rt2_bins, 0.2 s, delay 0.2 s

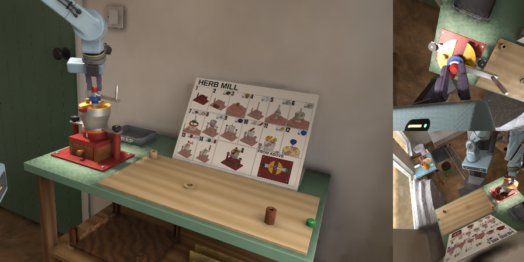R 407 420 236, 8 35 -93, 98 -21 0, 17. Base. Camera 410 -625 429, 29 91 -30, 96 -28 7

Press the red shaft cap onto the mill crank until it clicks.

0 128 128 132 128 128 128 255 128 128 128
